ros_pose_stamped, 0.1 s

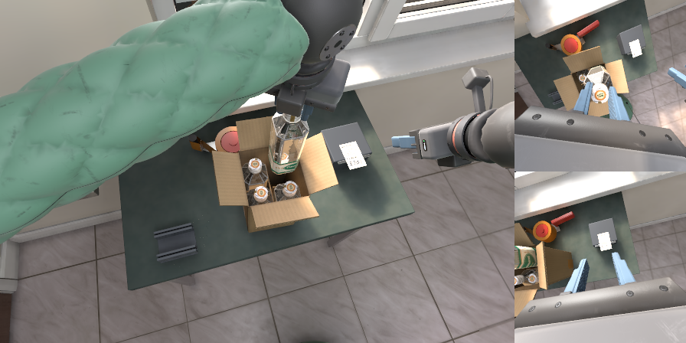R 696 -194 330, 50 0 -87, -1 -100 0, 44. L 753 39 427, 18 -13 -98, -56 -83 1, 28. Base. Camera 506 178 805, 38 -13 -91, -27 -96 3
right_pose: {position: {x: 0.6956, y: -0.1943, z: 0.3300}, orientation: {x: 0.966, y: -0.003, z: 0.258, w: 0.000}}
right_gripper: {position: 0.0436}
left_pose: {position: {x: 0.7534, y: 0.0386, z: 0.4274}, orientation: {x: 0.950, y: -0.291, z: 0.104, w: 0.038}}
left_gripper: {position: 0.0284}
base: {forward: 0.0000, left: 0.0000, turn_left: 0.000}

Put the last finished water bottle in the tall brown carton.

right_pose: {position: {x: 0.6955, y: -0.1945, z: 0.3300}, orientation: {x: 0.966, y: -0.003, z: 0.258, w: 0.001}}
left_pose: {position: {x: 0.7529, y: 0.0382, z: 0.3932}, orientation: {x: 0.949, y: -0.290, z: 0.115, w: 0.047}}
left_gripper: {position: 0.0014}
